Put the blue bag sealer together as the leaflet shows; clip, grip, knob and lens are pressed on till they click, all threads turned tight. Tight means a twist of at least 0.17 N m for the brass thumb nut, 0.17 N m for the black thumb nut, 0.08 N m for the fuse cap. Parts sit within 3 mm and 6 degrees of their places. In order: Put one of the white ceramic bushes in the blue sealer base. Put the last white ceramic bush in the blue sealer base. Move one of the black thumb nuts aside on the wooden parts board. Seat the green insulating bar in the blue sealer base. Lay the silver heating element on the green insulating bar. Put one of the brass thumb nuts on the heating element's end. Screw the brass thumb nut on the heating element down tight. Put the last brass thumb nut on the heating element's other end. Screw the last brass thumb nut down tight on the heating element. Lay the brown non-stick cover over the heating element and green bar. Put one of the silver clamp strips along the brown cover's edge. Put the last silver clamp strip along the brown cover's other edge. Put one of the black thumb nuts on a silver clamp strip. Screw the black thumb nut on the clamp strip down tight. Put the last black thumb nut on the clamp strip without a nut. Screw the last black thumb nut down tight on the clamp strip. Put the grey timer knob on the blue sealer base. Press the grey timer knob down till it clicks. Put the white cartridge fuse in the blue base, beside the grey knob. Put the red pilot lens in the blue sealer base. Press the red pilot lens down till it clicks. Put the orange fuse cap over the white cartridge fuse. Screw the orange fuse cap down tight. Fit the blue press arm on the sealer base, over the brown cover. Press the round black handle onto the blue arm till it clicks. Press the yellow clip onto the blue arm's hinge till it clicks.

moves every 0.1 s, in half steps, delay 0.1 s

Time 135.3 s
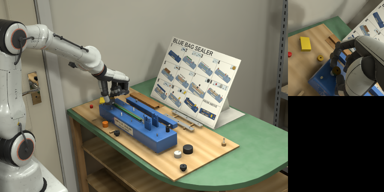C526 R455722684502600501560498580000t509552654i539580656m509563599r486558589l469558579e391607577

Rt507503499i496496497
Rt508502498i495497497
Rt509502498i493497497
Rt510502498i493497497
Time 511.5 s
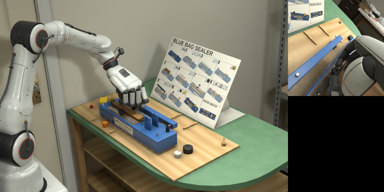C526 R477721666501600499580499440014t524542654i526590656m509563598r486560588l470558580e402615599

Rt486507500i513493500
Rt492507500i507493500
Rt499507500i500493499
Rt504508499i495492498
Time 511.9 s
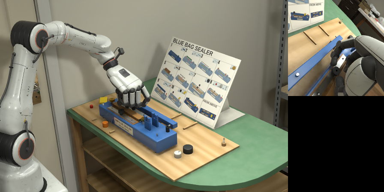C526 R477721666501600499580499440004t508548654i542584657m509563598r486560588l470558580e402615599

Rt506508498i495492497
Rt506504499i496495498
Rt506503499i495496498
Rt507502498i494496497
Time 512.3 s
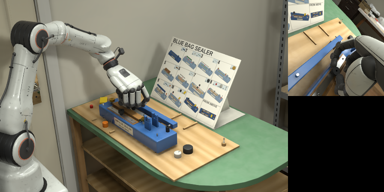C526 R477721666501600499580499440000t510552654i539581657m509563598r486560588l470558580e402615599

Rt509502498i494496497
Rt510502498i494496497
Rt510503498i493496497
Rt510504498i494495497
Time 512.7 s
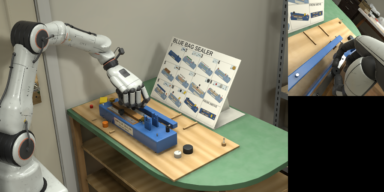C526 R477721666501600499580499440005t516548654i532585658m509563598r486560588l470558580e402615599

Rt508505498i495494497
Rt507506498
Rt503498499i499502499
Rt502495499i500505499
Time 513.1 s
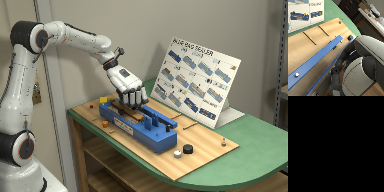C526 R477721666501600499580499440007t523546654i525586657m509563598r486560588l470558580e402615599

Rt500495499i501504499
Rt494498500i506501500
Rt487502500i511497500
Rt485506500i514494500
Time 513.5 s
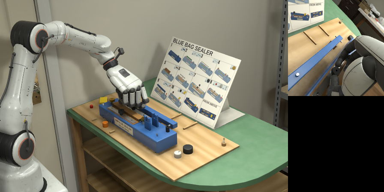C526 R477721666501600499580499440014t520542654i530590657m509563598r486560588l470558580e402615599

Rt489507500i509493500
Rt496507500i503493499
Rt503508499i497493498
Rt506508499i495492498
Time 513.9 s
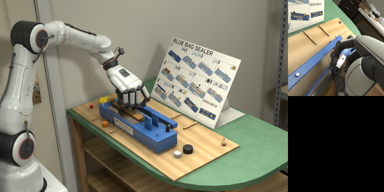C526 R477721666501600499580499440001t507550654i541582656m509563598r486560588l470558580e402615599

Rt506505499i495494498
Rt506503499i496495498
Rt507502499i496496498
Rt508502498i495497497
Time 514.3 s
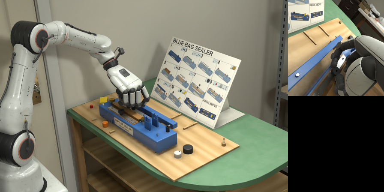C526 R477721666501600499580499440000t510552654i538581657m509563598r486560588l470558580e402615599

Rt510502498i494497497
Rt510502498i493497497
Rt510503498i493496497
Rt510504498i494495497
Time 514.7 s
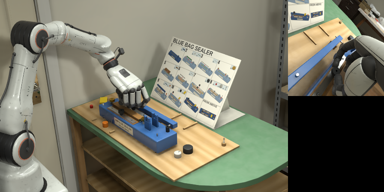C526 R477721666501600499580499440004t515549654i532584657m509563598r486560588l470558580e402615599

Rt509505498
Rt506498500i498501500
Rt505495500i499504500
Rt503495500i500505500
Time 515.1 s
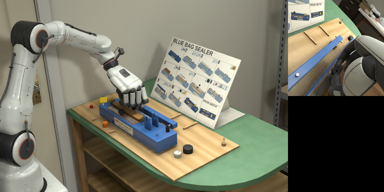C526 R477721666501600499580499441008t522545654i526587657m509563598r486560588l470558580e402615599

Rt497497500i504502500
Rt490500500i510499500
Rt485505500i513495500
Rt486507500i511493500
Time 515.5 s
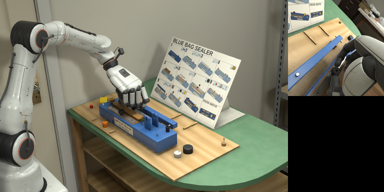C526 R477721666501600499580499440014t520542654i530590657m509563598r486560588l470558580e402615599

Rt493507500i505493499
Rt501507499i499493498
Rt506508499i496492498
Rt507506499i495493498
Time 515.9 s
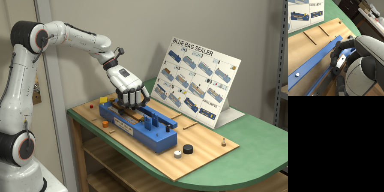C526 R477721666501600499580499440000t508551654i540581656m509563598r486560588l470558580e402615599

Ri496495498
Rt506503498i495496497
Rt508502498i495496497
Rt509502498i494496497
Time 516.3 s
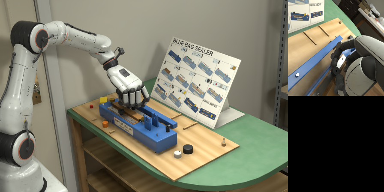C526 R477721666501600499580499440000t510552654i537582657m509563598r486560588l470558580e402615599

Rt510502498i493496497
Rt511502498i493496497
Rt511503498i494496497
Rt510504498i496495497
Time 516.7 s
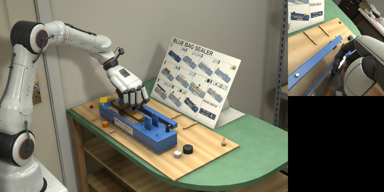C526 R477721666501600499580499440005t517548653i529585657m509563598r486560588l470558580e402615599

Rt507505499
Rt505502499i499497498
Rt504497500i499502499
Rt503494500i499505499
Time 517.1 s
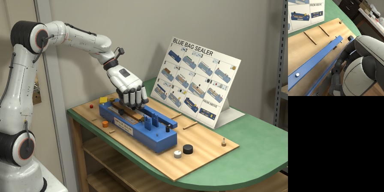C526 R477721666501600499580499441007t521547653i526586657m509563598r486560588l470558580e402615599

Rt502495501
Ri500502500
hold
hold
